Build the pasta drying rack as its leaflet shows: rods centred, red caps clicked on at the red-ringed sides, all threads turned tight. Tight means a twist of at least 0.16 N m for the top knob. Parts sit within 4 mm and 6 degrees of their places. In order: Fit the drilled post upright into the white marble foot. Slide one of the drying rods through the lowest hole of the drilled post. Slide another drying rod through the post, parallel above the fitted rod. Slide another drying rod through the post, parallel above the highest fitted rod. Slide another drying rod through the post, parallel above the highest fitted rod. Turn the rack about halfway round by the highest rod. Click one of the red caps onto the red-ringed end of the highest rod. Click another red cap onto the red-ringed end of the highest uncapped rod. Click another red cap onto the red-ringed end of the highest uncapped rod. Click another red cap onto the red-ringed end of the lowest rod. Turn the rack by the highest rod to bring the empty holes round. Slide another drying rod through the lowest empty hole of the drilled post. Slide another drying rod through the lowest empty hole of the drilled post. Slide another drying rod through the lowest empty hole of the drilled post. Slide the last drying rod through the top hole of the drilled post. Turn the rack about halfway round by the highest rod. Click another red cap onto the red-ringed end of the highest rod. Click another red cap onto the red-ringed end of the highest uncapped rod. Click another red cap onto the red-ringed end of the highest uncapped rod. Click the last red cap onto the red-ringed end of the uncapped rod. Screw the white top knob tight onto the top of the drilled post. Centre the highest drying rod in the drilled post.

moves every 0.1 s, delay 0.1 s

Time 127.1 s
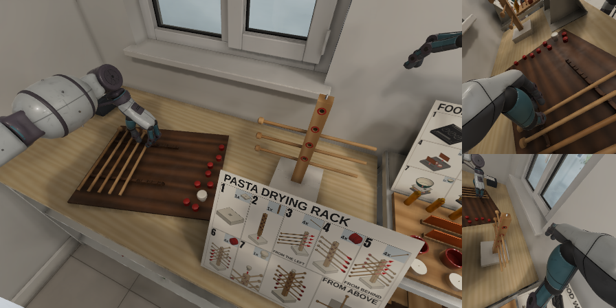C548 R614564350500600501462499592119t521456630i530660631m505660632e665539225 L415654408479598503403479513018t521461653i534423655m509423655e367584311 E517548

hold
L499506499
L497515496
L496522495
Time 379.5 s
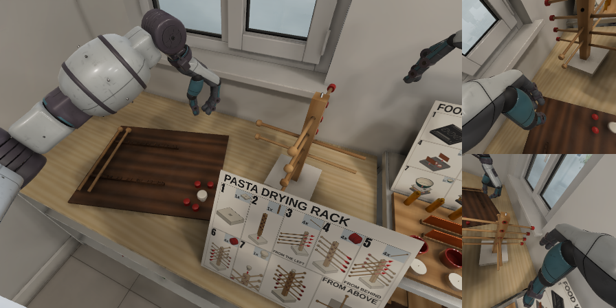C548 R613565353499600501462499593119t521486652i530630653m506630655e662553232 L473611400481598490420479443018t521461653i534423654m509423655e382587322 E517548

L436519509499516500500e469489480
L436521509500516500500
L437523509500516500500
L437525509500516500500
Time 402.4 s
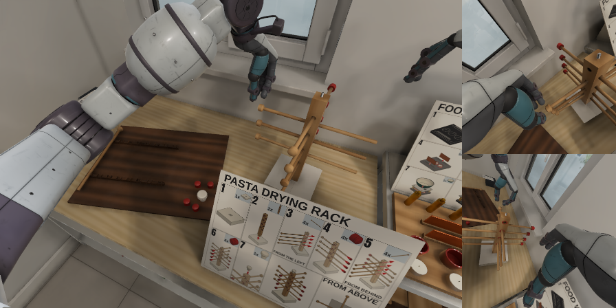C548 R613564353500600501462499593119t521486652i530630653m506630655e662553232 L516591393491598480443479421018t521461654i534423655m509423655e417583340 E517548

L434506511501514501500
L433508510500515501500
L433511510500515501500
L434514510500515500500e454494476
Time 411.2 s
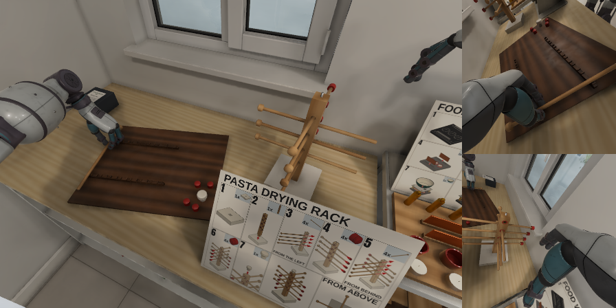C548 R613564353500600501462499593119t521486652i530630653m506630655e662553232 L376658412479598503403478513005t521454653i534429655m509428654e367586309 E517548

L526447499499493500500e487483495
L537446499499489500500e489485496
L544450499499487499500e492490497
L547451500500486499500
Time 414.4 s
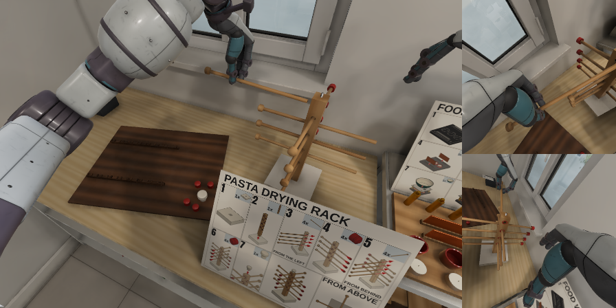C548 R613564353500600501462499593119t521486652i530630653m506630655e663553232 L503583402490598481448478417005t521454653i533429654m509429654e408577340 E517548

hold
hold
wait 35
L499502502501498501500
L499504504501497502500
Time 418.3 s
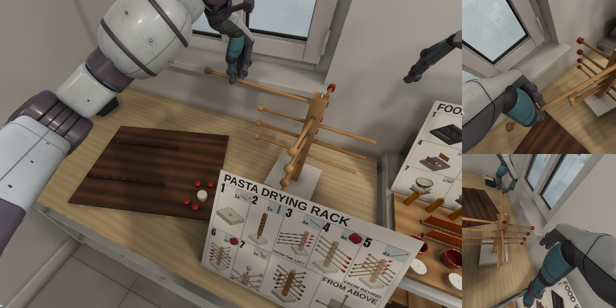C548 R613564353500600501462499593119t521486652i530630653m506630655e662553232 L503583402490598481448478417005t521454653i533429654m509429654e408577340 E517548

L499504504501497501500
hold
hold
hold
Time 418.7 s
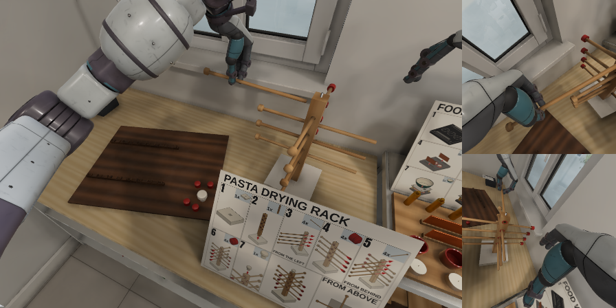C548 R613564353500600501462499593119t521486652i530630653m506630655e662553232 L503585403490598481451479415005t521454653i533429654m509429654e408577340 E517548

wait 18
Lt500487496
hold
hold
hold
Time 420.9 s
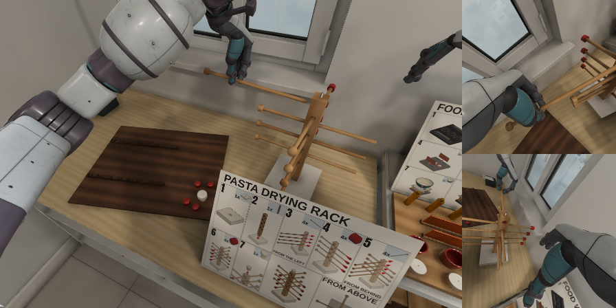C548 R613564353500600501462499593119t521486652i530630653m506630655e662553232 L503585403490598481451479415005t521454653i533429654m509429654e408577340 E517548

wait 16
L502501501
L504502501
L507501499
L508500496
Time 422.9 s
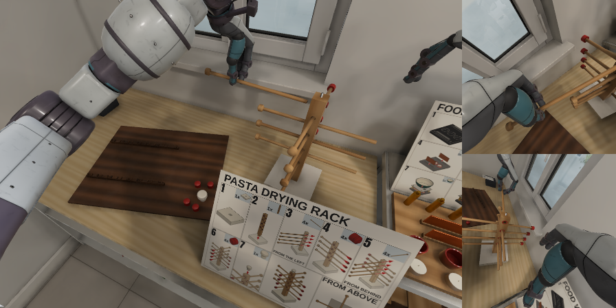C548 R613564353500600501463499593119t521486652i530630653m506630655e662553232 L504585403490598481451479415005t520454653i533429654m509429654e409577340 E517548

L509500495
L509500495
L506500496
hold
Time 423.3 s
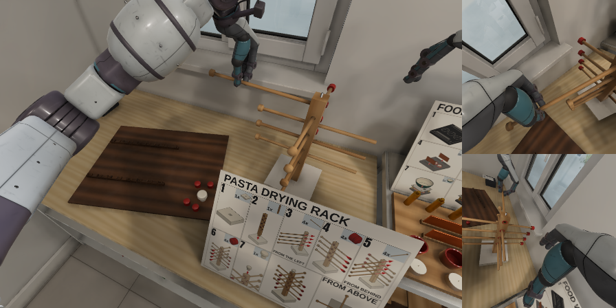C548 R613564353500600501462499593119t521486652i530630653m506630655e662553232 L507585401490598481451479415005t520454653i533429654m509429654e411578341 E517548

L500500500
hold
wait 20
Lt502487496i499507497
hold
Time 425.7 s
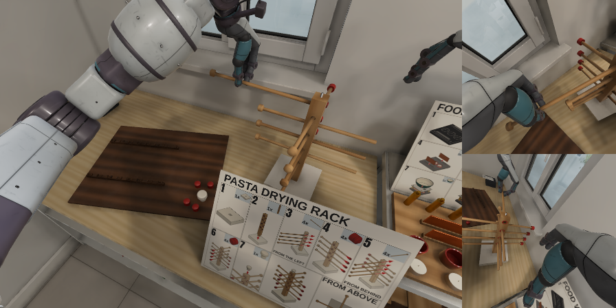C548 R613564353500600501462499593119t521486652i530630653m506630655e662553232 L508585401490598481451479415005t520454653i533429654m509429654e411578341 E517548

hold
hold
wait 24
L509499493500499501500
L519498485
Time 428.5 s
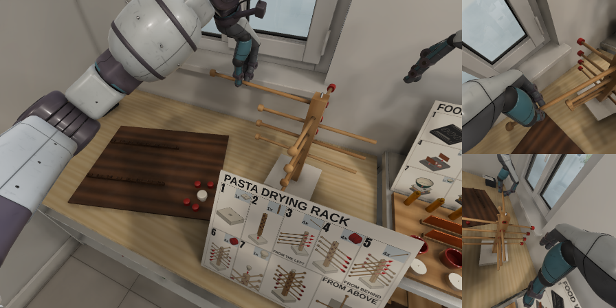C548 R613564353500600501462499593119t521486652i530630653m506630655e662553232 L508585401490598481451479415005t521454653i533429654m509429654e411578341 E517548

L533498477
L540499475
L546500473
L546500472e533500507
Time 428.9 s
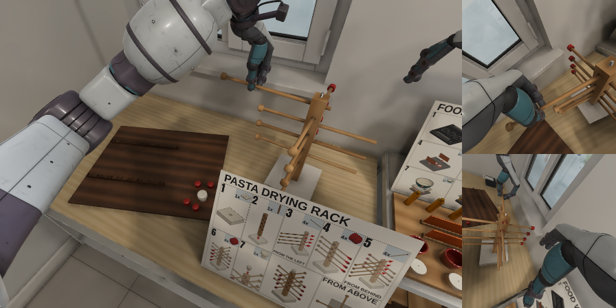C548 R613564353500600501462499593119t521486652i530630653m506630655e663553232 L519584394489598482452479415005t521454653i533429654m509429654e419579343 E517548

L546500472e529491509
L544499473e525485509
L537499478e523488507
L528499483t501490497i500505499m499505498
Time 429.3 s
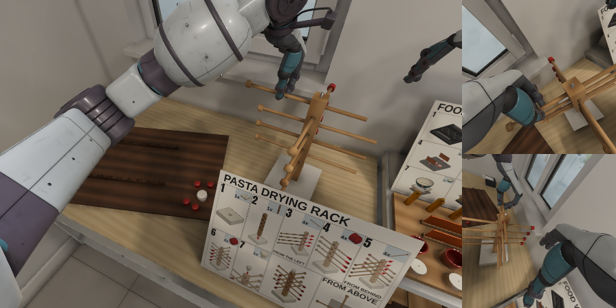C548 R613564353500600501462499593119t521486652i530630653m506630655e662553232 L537584383489598482452478415005t521454653i533429654m509429654e431576346 E517548

L515501491t500496499i500502499m500502499
L505500497500500500500t500501500i499500500m500499500
Li499500500
L499500500t500501500i500499500m500499500
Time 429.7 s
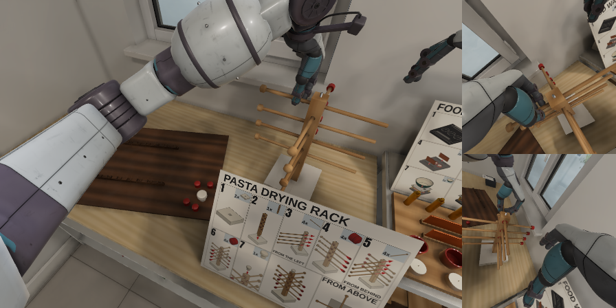C548 R613564353500600501463499593119t521486652i530630653m506630655e662553232 L544584378489598482452478415006t521455653i534428654m509428654e436575347 E517548

Lm500499500
Lt500503500i500497500m500497500
Lt500504500i500496500m500497500
Lt500503500
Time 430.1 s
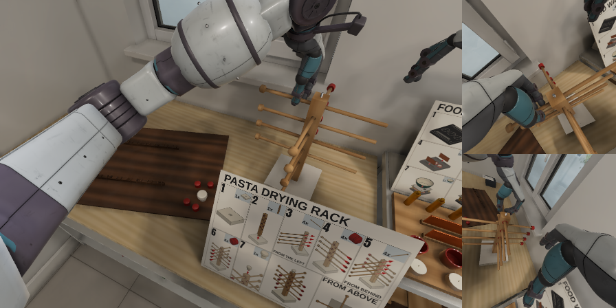C548 R613564353500600501462499593119t521486652i530630653m506630655e662553232 L544584378489598482452478415010t521457653i533427654m509427654e437575347 E517548

Lt500502500
Lm500499500
hold
hold
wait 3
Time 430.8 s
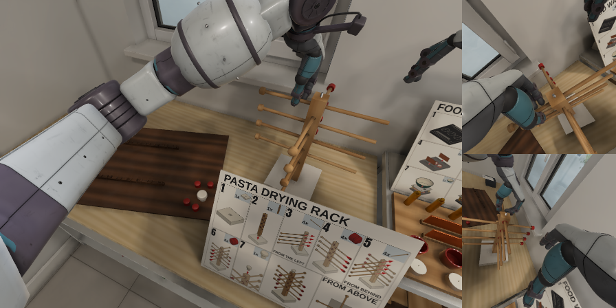C548 R613564353500600501462499593119t521486652i530630653m506630655e662553232 L544584378489598482452478415016t521460653i533423654m509424654e437575347 E517548

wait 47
L498486501e494481505
L493475504e489470507
L477474514e478474504
R497500500500498500500 L461488522
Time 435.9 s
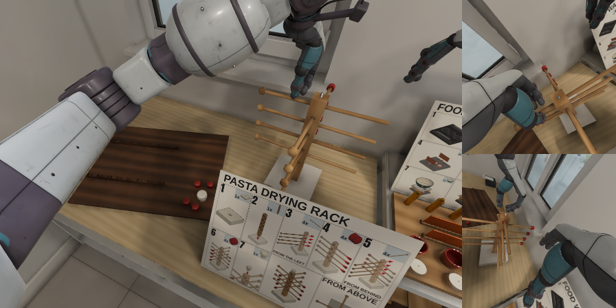C548 R613564353500600501462499593119t521486652i530630653m506630655e662553232 L542578379489598482452479415016t521460653i533423654m509424654e434569348 E517548

R486500504499492500500 L450495530
R471498509500484499500 L448497529500500499500t501502500i500498500m500498500
R460498512500477499500 L445504515502501499500t501503500m500497500
R454499513500473500500 L444511498503502498500i500498500e442509481
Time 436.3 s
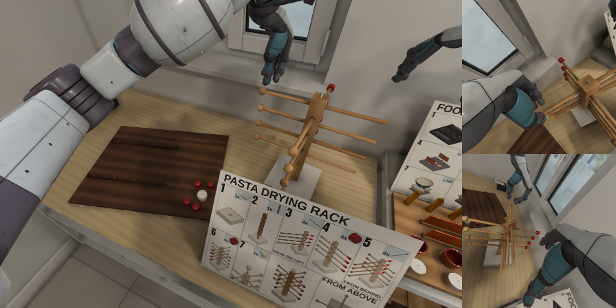C548 R606564355500600501449499586119t521486652i530630653m506630655e661554237 L523576390489598482452479415018t521461653i533423654m509423654e421567347 E517548

R451499513499471500500 L445522483504504497500e434515473
R450500513499471500500 L449531477504504497500e434518467
R451500513500471500500 L455543476504504497500
R452500514500471501500 L460548479504503497500
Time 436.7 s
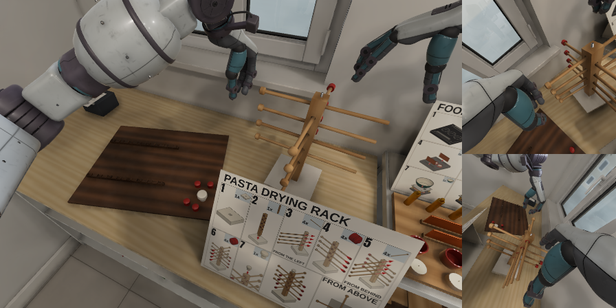C548 R587564360500600500420500560119t521486652i530630653m506630655e654557254 L502586384492599489447486416022t522463653i533421654m509421654e396572337 E517548

R452500514500471500500e470501547 L465553481503503497500
R452501514499472500500e467498547 L467555482502503498500
R455504513499474500500 L469558483502503498500
R461511511499477500500 L471559484502502498500
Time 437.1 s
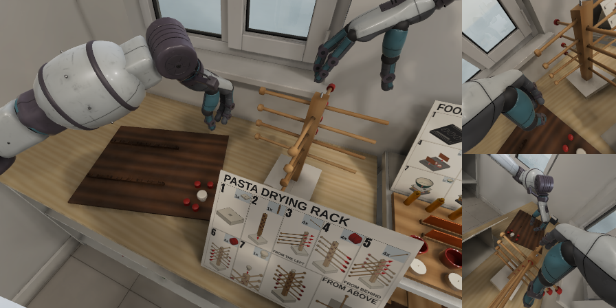C548 R567564366499600500403499523119t521486652i530630653m506630655e642558273 L488607376495600494443492418022t522463653i533421654m509421654e374579320 E517548

R474522507500485500500 L474560485502502498500
R488530503500493500500 L475559486503502498500e469501465
R499536500 L477561486503502498500e472499468
R501536499 L479560487502502498500
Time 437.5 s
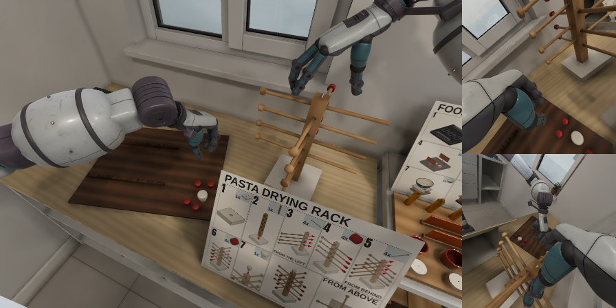C548 R558573368499600500400499505119t521486652i530630653m506630655e633561282 L478631370497600497441496420022t522463653i533421654m509421654e361581305 E517548

R501532500e503514492 L482556490502501498500
R499526501 L485548493
R500515500 L491536496501501499500
L497525498
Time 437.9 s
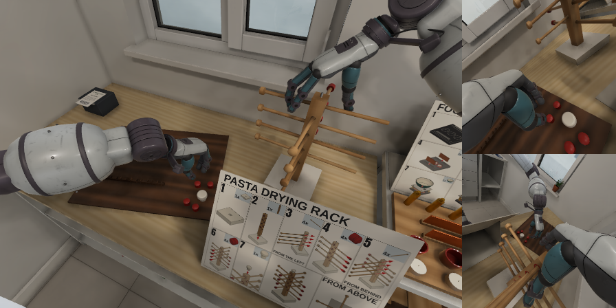C548 R558585369499600500400499505119t521486652i530630653m506630655e634567280 L471652367499600500439499420022t522463653i533421654m509421654e354582295 E517548

L500512500
hold
L500500500
L500500500
hold
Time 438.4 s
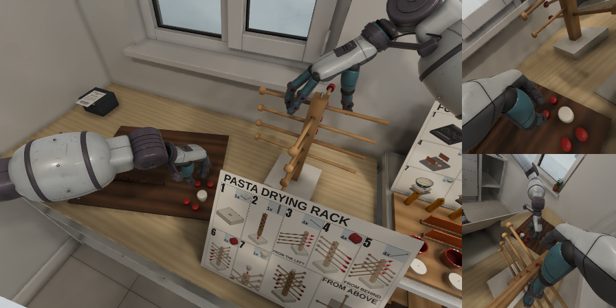C548 R558586368499600500400499505119t521486652i530630653m506630655e634568280 L470657366499600500439500421022t522463653i533421654m509421654e353584294 E517548

hold
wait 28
R499500500500507500500 L499509498
R498500500501515500500 L499517497
R498500500501524500500 L499520496
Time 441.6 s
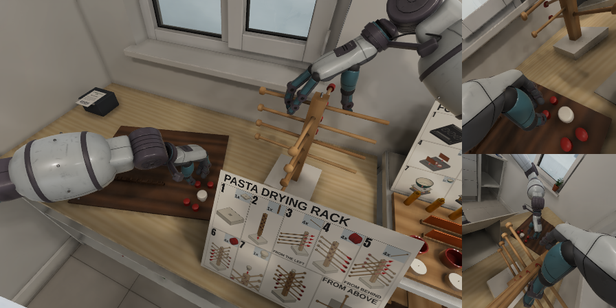C548 R558586368499600500400499508119t521486652i530630653m506630655e634568279 L470657366499600500439500421022t522463653i533421654m509421654e354585294 E517548

R498499500501528500500 L500514498t500497500i500501500m500501500
R498499500500531500500e515497482 L500508499t500494500i500504500m500504500
R497500500500532500500
R497500501501533500500t511501502m496498500 Lt500495500i500504500m500504500
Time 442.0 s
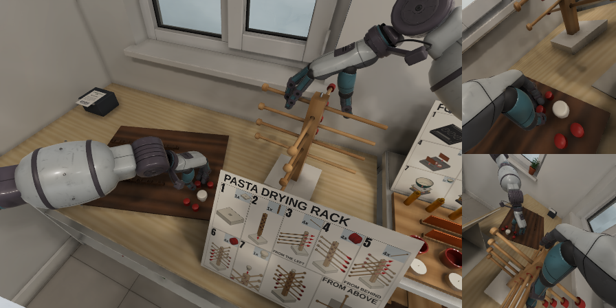C548 R557586368500600500409500542119t512485650i530630653m511632654e639568273 L470664365499600500439499421018t522461653i533422654m509422654e354587293 E517548

R498500502501535500500t517501502 Lt500500499i500499500m500505500
R499500502501537501500t521501503m493497501 Lt500497499i500501500m500501500
R499499502501538501500t524501502m491497501 Lt500493498i499503499m500501499
R499500502501538500500t524501502m490497501 Lt501490498i499504499m500501499
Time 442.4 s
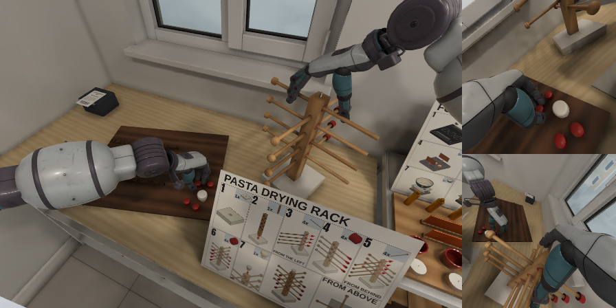C548 R556586369500600500432500573119t509486650i530630653m513631654e643568269 L470664365500600500439500421015t522460653i534423655m509426655e354587293 E517548

R498500502501538499500t525501502m490497500e499495504 Lm500502499
R498500503501538499500t523502502m490497500 Lt501493498i500504499m500503499
R499499503501538500500t522502501m490498500
R500500503500538500500t521504501m489499500
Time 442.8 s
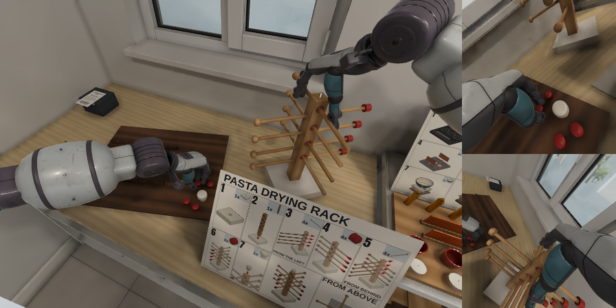C548 R555586370500600500469500595119t519484651i530630653m511629654e642566270 L470664365499600500439500421013t522458653i533424655m509424654e354587293 E517548

R500500503500538499500t520504501m488499500
R500499503500538499500t516503501m488498500
R500499503500539499500t517503501m488498500e479497526
R500499502500538499500t515503501
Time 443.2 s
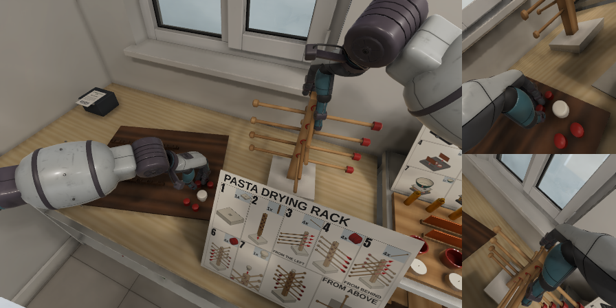C548 R555586371499600500512500599119t525486652i530630653m506630655e638567275 L470664365499600500439500421013t522458653i534424655m509424654e354587293 E517548

R500499502500538498500t515503501e477488529
R501500502500538498500t513503501e480472529
R501500503500538498500t513503501m493499500e483458528
R503499503500539499500t513503501m494499499e482454527
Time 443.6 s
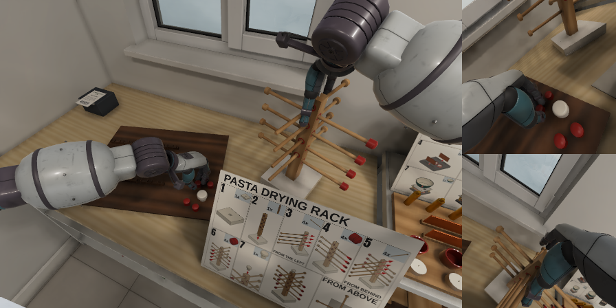C548 R555586372499600500552500585119t523486652i530630653m503630655e632562284 L470664365499600500439500421013t522458653i534424655m509424654e354587293 E517548

R503499502500539499500e479456526
R503499502500539499500e476454525
R502499502500538499500t514503501m494498500e475447523
R503499502500538499500e473445521
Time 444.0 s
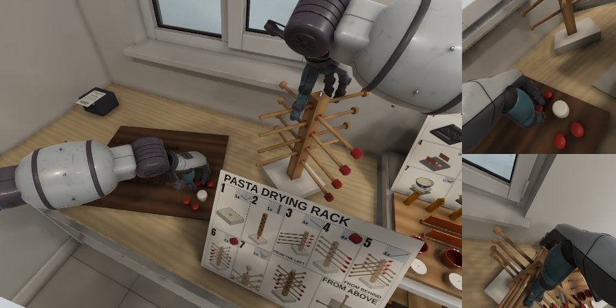C548 R556586372500600500583500555119t521486652i530630653m504631654e626544292 L470664365499600500439500421013t522458653i534424655m509424654e354587293 E517548

R503499502499537499500m494498500e473452518 L500500500
R503498501500531499500m494498501e475465515
R502499501500523500500t516503501e481479511
R502499501500516500500
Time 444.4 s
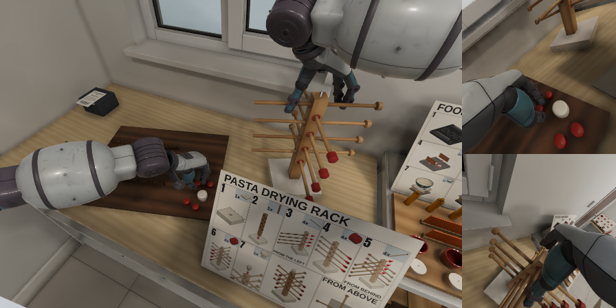C548 R557586373500600500598500519119t521486652i530630653m505631654e618525298 L470664365499600500439500421013t522458653i534424655m509424654e354587293 E517548

Rm494498500
hold
Rt510503501m497498500
Rt507502501m498499500
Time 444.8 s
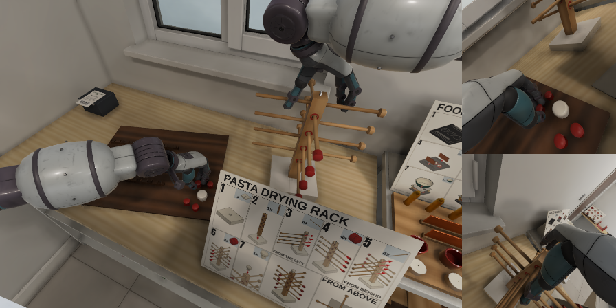C548 R557586373500600500600500509119t528487652i530630653m503630655e616523299 L470664365499600500439500421013t522458653i534424655m509424654e354587293 E517548

Rt506502501
R500499500t505502501m498499500
R500499500500500500500t504502501m499499500e500493499 L500493500
R500498500500493500500t503502501e502486496 L500479500
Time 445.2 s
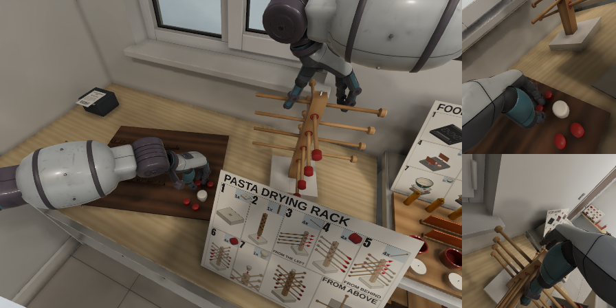C548 R557586373500600500600500508119t527487652i530630653m504630655e616523299 L470664365499600500439500421013t522458653i534424655m509424654e354587293 E517548

R500485499500490500500t502501500 L502461503497497497500
R500464499500493500500t499501500m501500500 L506447506492494493500m499504498
R502451499502497502500t495499499m503501499e506477490 L509442508487491489500
R506450499505500505500t493498499m503501500e513477484 L511438511484488486500t501493498i499505498
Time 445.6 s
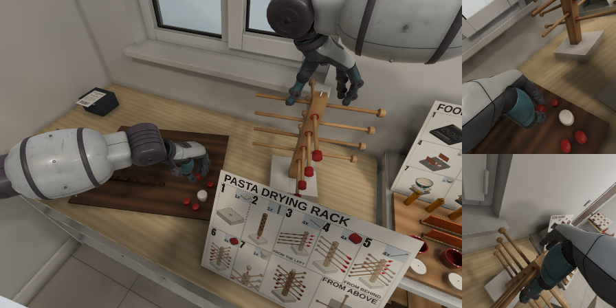C548 R557580373500600500598500519119t529489653i530630653m503629655e618517297 L471651366504600495442498419013t522458653i534424655m509425654e353583295 E517548

R514464497511500510500t494498499 L512439513481486484500t501492498i499506498e502486512
R522483495517499516500 L514441513480486483500t501491497m500504498e503489512
R529498493521499520500 L515444513481486483500
R531506492523499522500 L515450511481486483500
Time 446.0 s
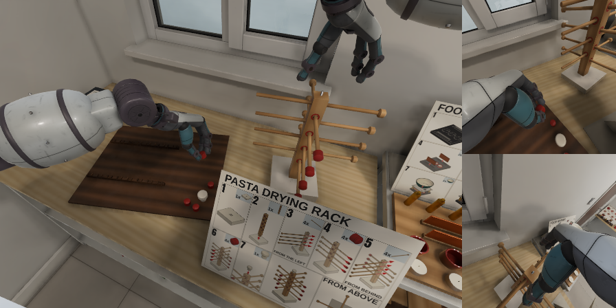C548 R561564373488598514597509521119t522487652i530630653m506630655e629512286 L477626370527593475456489411012t522458653i534424654m508425654e354577299 E517548

R530505493524499522500 L514453512481485483500
R527506493523498522500e550536434 L513458512480485482500
R526507493523498522500e543536432 L513464512480485482500
R526507494524499522500e537537431 L513467511481486483500
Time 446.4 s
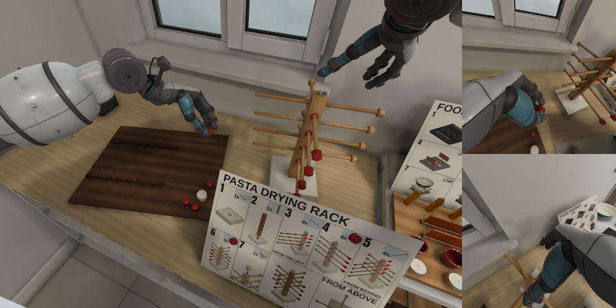C548 R571565371461582543591529528119t522487652i530630653m506630655e649525263 L484606374554574461470473408012t522458653i534424654m509426653e355576302 E517548

R526510494523499521500e529537435 L514472511481486483500
R525513495521499520500e523535439 L515476510481486483500
R519517496517499516500e515528452 L515480510481485483500
R512523497512499510500 L514483510481485483500
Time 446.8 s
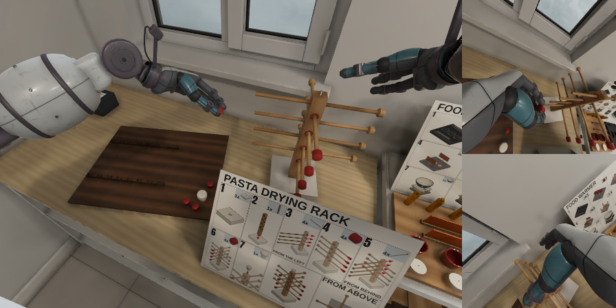C548 R580567370441552563581543541119t522487652i530630653m506630655e661539238 L491593378577548458480455413012t522458653i534424654m509426653e358579304 E517548

R505528498506500505500 L514489509481485482500
R501529500 L515492510481485482500
R500528500501500501500 L517495508483487484500
R500528500 L520497505486489487500e507511501
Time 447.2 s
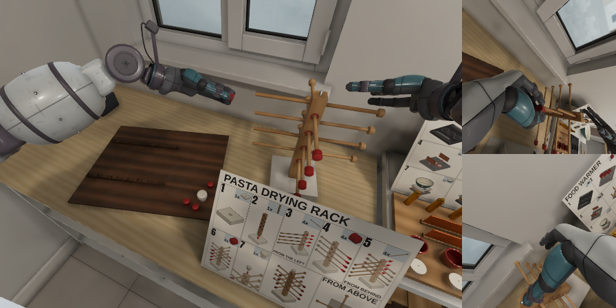C548 R584576369437539567577545546119t522487652i530630653m506630655e664547230 L498586382593517467484438424012t522458653i534424654m509426653e360584303 E517548

R498522500 L523498500491493491500e508508504
R494512501 L523498497496496496500e510506507
R490504502 L518499496
R489501503
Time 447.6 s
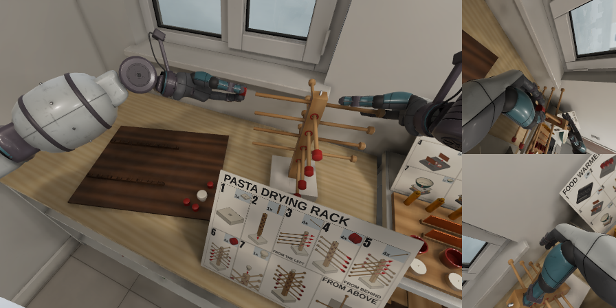C548 R583585370437538567576545546119t522487652i530630653m506630655e663551230 L506584384597500476483429431012t522458653i534424654m509426653e363588304 E517548

R491500502
R495499501 L499500500500500500500
L500500500
hold
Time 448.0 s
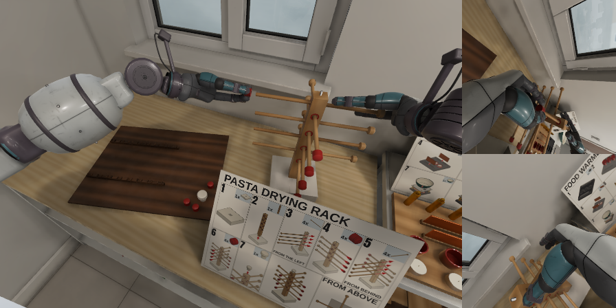C548 R579585370437538567576545546119t522487652i530630653m506630655e663552233 L509584383597500477484429431012t522458653i534424654m509426653e364588305 E517548

hold
hold
hold
hold
hold
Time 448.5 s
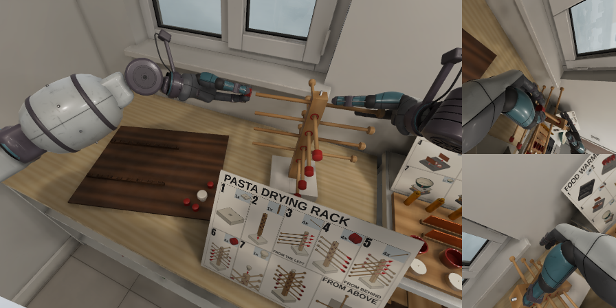C548 R579585371437538567576545546119t522487652i530630653m506630655e662552233 L509584383597500476484429431012t522458653i534424654m509426653e364589305 E517548

hold
hold
hold
hold
Lt501491498i498506498m500503499
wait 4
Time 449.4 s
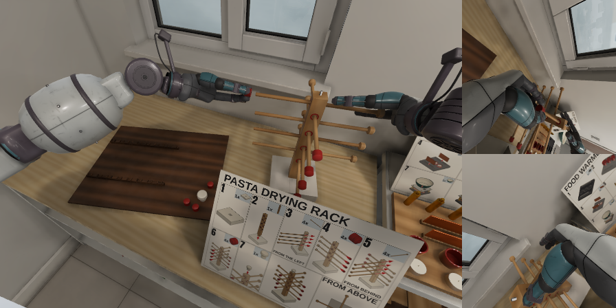C548 R579585371437538567576545546119t522487652i530630653m506630655e663552233 L509584383597500476484429431012t522458653i533424654m509426653e364589305 E517548

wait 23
Lt500491497
hold
hold
hold
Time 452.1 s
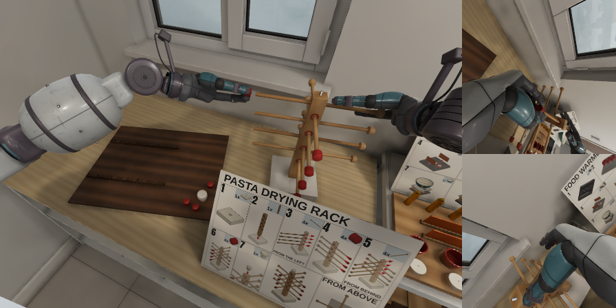C548 R579585371437538567576545546119t522487652i530630653m506630655e663552233 L509584383597500476484429431012t521458653i533424654m509426653e364589305 E517548

hold
hold
hold
hold
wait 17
